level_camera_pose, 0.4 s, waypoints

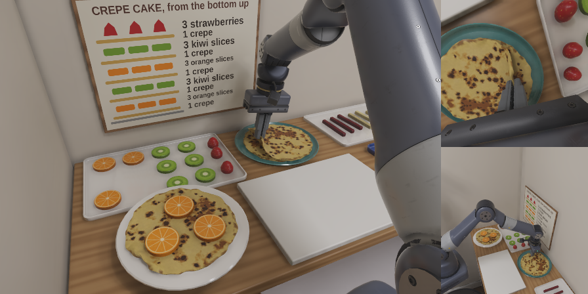R 107 393 691, -12 99 -3, -96 -12 -26, 3. Base. Camera 437, 0 53 85, 100 1 0
R527598423488599497404488474003 B500500500

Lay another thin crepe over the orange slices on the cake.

R554572430459591489412458476005
